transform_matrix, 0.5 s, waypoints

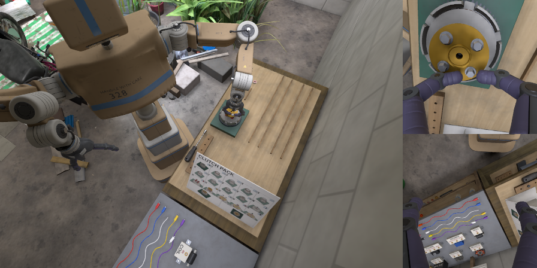R 340 -227 1274, 0 0 -100, 0 100 0, 126, tips 0 -74 146, 0 74 147. L 316 421 956, 0 0 -100, 71 70 0, 16, tips 0 16 130, 0 -17 131. Base. Camera 715 34 1961, -35 16 -92, 49 87 -4
right matrix: -1.000 0.001 -0.001 0.340 0.001 1.000 -0.001 -0.227 0.001 -0.001 -1.000 1.274; gripper: 0.126; thumb: 0.000 -0.074 0.146; index: 0.000 0.074 0.147
left matrix: -0.703 0.711 0.004 0.316 0.711 0.703 -0.003 0.421 -0.004 0.001 -1.000 0.956; gripper: 0.016; thumb: 0.000 0.016 0.130; index: 0.000 -0.017 0.131
base: 0.000 0.000 0.000

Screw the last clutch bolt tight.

right matrix: -1.000 0.001 -0.002 0.340 0.001 1.000 0.000 -0.228 0.002 0.000 -1.000 1.274
left matrix: -0.937 -0.350 0.002 0.317 -0.350 0.937 0.000 0.420 -0.002 -0.001 -1.000 0.957; thumb: 0.000 0.017 0.130
